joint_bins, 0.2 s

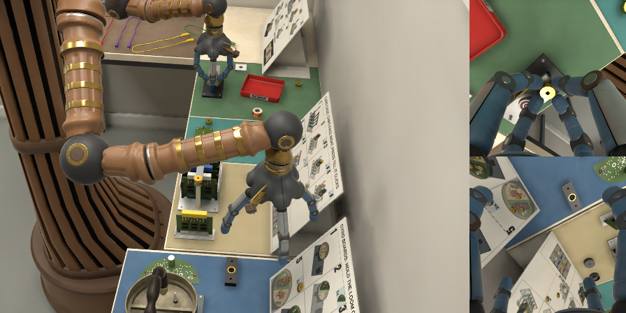R joints 102 53 -81 104 55 -105 -96, 445 -680 1013, 0 0 -100, 0 100 0, 195, tips 0 -110 179, 109 0 179, 0 109 179, -109 0 179. L joints 79 24 -111 121 25 -110 120, 459 141 883, -1 -1 -100, -21 -98 1, 25, tips 0 22 178, 23 0 179, 0 -22 179, -23 0 179. Torso joints 494. Base. Camera 143 -1465 1973, 19 72 -67, 98 -21 5

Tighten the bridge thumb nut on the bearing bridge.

128 128 128 128 128 128 128 255 128 128 128 128 128 128 128 128 128 128 128 128 140 117 125 128 118 123 162 25 128 127 128 127 128 128 128 129 128 129 128 128 128 128 128 128
